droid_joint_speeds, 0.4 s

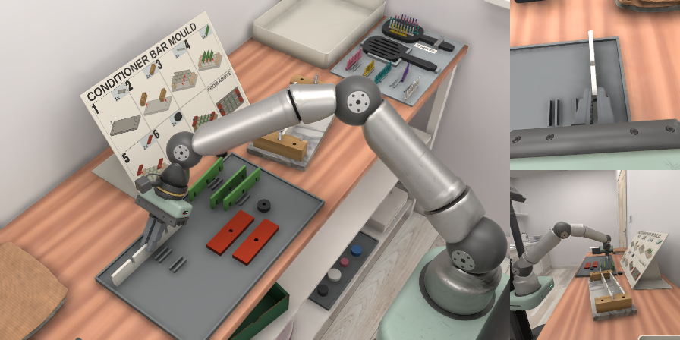R joints 6 51 49 77 -1 45 -65, 608 374 44, 0 63 -78, 100 0 0, 5. Torso joints 366. Camera -25 836 1062, 41 -55 -72, -80 -60 0

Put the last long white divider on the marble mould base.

[0.01, -0.29, -0.02, -0.04, 0.09, 0.10, 0.29, 1.00, 0.000]
